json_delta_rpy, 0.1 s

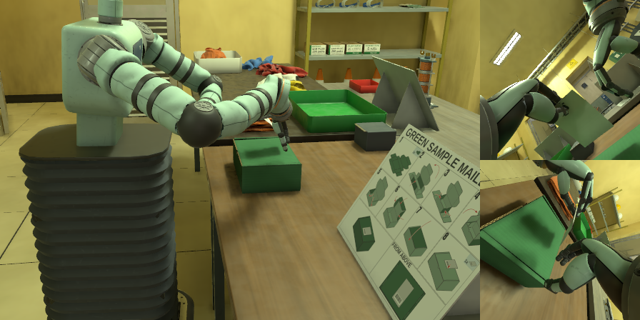R 509 -109 144, 26 1 -96, 13 99 5, 40, tips 13 13 104, 18 66 105, 4 66 105. L 462 13 190, 91 4 -42, -42 -2 -91, 0, tips 12 -37 103, 17 -43 105, 3 -44 105. Base. Camera 298 -1348 564, 6 93 -35, 100 -7 0

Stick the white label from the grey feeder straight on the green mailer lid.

{"left": {"position": {"x": -0.6, "y": -0.6, "z": -2.1}}}
